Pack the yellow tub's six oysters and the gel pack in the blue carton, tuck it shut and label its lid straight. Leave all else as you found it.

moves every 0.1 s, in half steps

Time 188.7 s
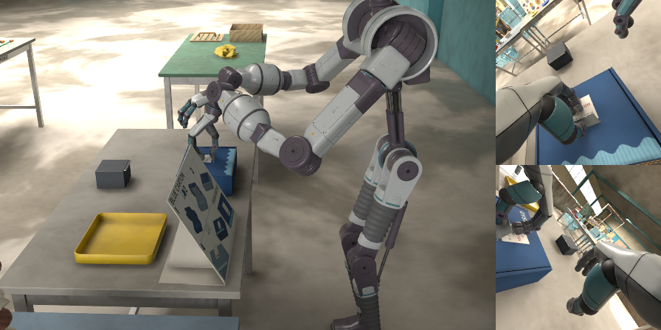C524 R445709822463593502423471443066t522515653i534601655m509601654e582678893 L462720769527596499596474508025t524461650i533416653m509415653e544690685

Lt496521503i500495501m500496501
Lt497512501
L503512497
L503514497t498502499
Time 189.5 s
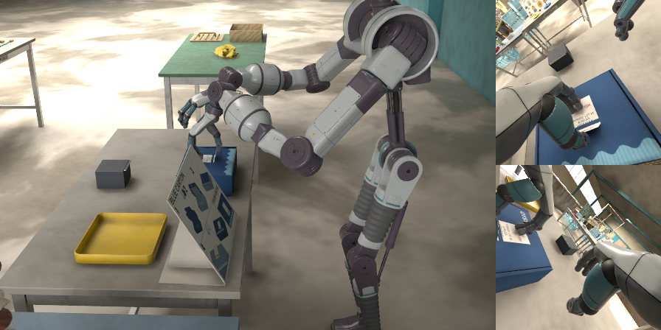C524 R445709822463593502423471443066t522515653i534601655m509601654e582678892 L462719769525597499597476508053t521483654i534410654m509408655e545691685

Lt499494499
Lt500499500i500490501m500496500
L506514497t500505500i500485501m500493500
L507514499t500510500i500480501m500490500
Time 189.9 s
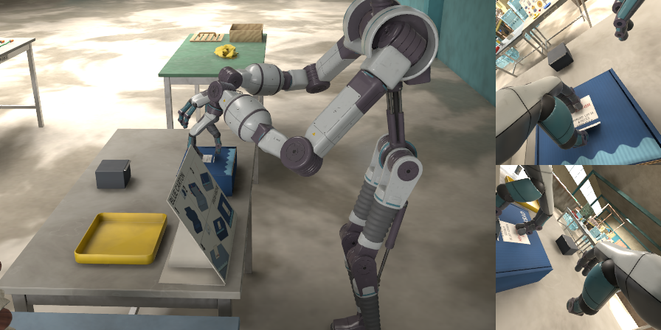C524 R445709822463593502423471443066t522515653i534601655m509601654e582678892 L462719769525597499597475508051t520479653i533409654m509406655e545691684

L509514497t500515500i500475500m500488500
L509514497t501520499i500469499m500484500
L507514499t501517499i500465497m500481499
L504516499t501507500i500464496m500483500
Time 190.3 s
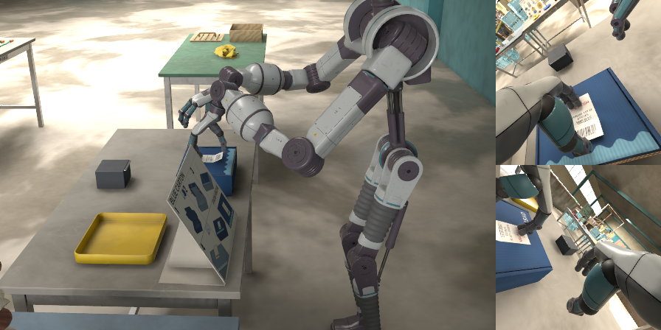C524 R445708822463593502423471443066t522515653i534601655m509601654e582678892 L464718769524597499597476508080t521496653i533399654m509392654e546691684

L503518497t500500501i500467495m500487500
L503520497i501473495
L503522497m499497500
L503522497i501487496m499500500
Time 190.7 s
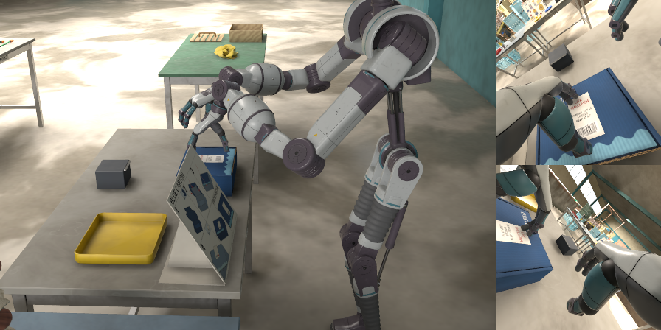C524 R445708822463593502423471443066t522515653i534601655m509601654e582678892 L466718769523597499597477508105t521499653i533366651m510379653e546692683

L504518499i501502500m499501501
L507516499i500508502m499502502
L510514499i500512503m499503502
L513514499i500515504m499503502
